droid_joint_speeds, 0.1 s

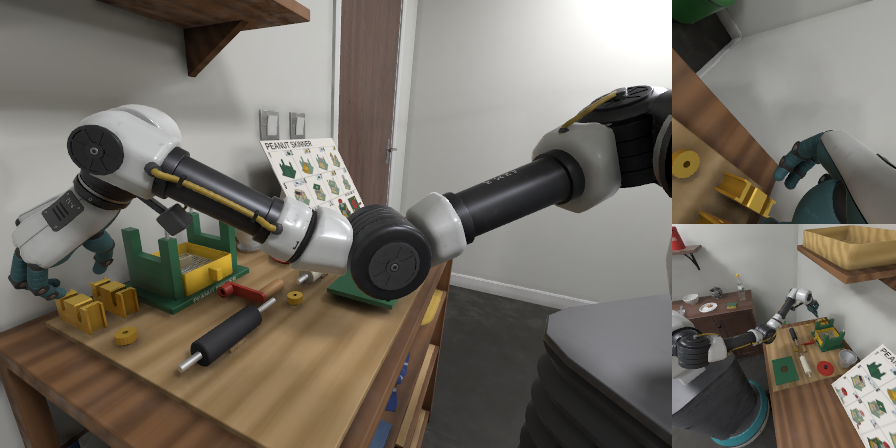R joints 67 5 59 -1 -78 -57, 736 -331 100, 23 -57 -79, 78 59 -20, 36, tips 15 21 125, 24 72 125, 6 72 126, -10 40 66, -22 39 59. Torso joints 253. Base. Camera 488 129 303, -23 -93 -29, -97 23 2

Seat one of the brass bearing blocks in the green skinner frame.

[0.04, -0.04, -0.18, 0.00, 0.10, -0.16, 0.63, 0.000, 0.000, 0.000, 0.000, 0.000, 0.000, 0.000, 0.000, 0.000, 0.000, 0.000, 0.000, 0.000, 0.000, 0.000, 0.000, 0.000, 0.000, 0.00]
